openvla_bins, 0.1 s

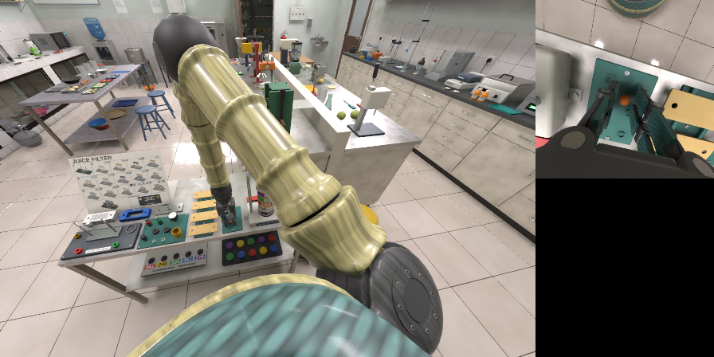R -189 210 892, 0 72 69, -98 13 -13, 28. Base. Head -41 44. Camera 803, 0 -72 -69

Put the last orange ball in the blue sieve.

128 128 128 128 128 128 0 128 128 128 128 128
